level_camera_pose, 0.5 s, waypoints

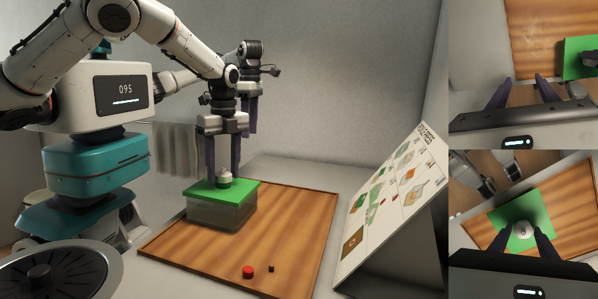R -3 268 729, 0 100 1, 87 0 50, 60. L 83 195 947, 0 100 0, -41 0 -91, 64. Base. Camera 390, 0 26 97, 100 0 0
R499567432500600501587500550060 L521549487500600500459500409064 B500500500

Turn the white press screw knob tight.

R499567432500600501497499600060
